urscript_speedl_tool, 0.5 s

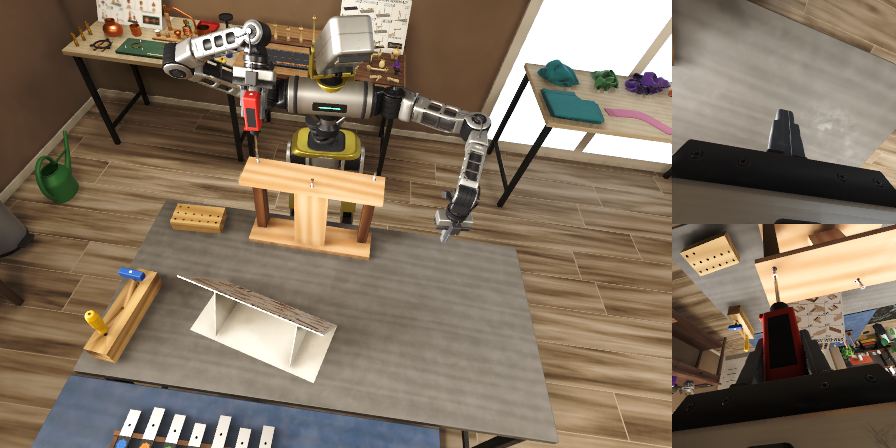R -188 664 924, -6 86 -51, 99 0 -11, 42. L 450 1011 770, 0 100 0, 100 0 -2, 0. Base. Camera 1921, 6 78 62, 100 -8 0

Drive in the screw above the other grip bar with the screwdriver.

speedl(in_tool([0.000, 0.000, 0.000, 0.00, 0.00, 0.00]), a=5) # right
rq_move(181) # right
speedl(in_tool([0.000, 0.000, 0.000, 0.00, 0.00, 0.00]), a=5) # left
rq_move(255) # left
set_base([0.000, 0.000, 0.000])
